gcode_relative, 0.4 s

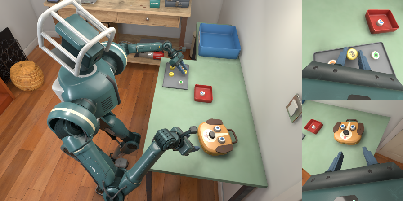R 525 -114 993, 53 47 -70, 66 -75 0, 60. L 441 519 865, 66 -22 -71, -32 -95 0, 32. Base. Camera 444 -597 1780, -14 65 -75, 98 21 0

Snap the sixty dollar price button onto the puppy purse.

T2 G91 G1 X31.8 Y-79.6 Z15.9 A0.2 B0.2 C-1.8 S0.8
